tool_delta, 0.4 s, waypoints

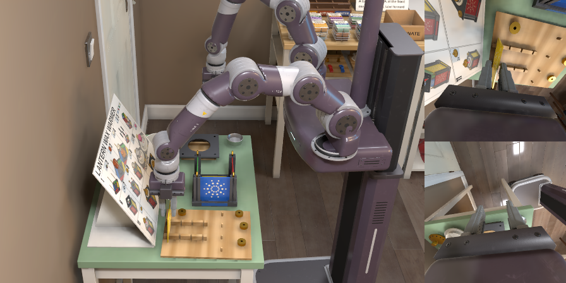R 26 1110 1909, 0 100 0, 100 0 1, 48. L -109 1124 1305, 1 100 1, 100 -1 -3, 19. Base. Camera 1213, 1 56 83, 100 -1 0

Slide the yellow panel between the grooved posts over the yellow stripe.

R500500500 L500500500500500500481 B500500500
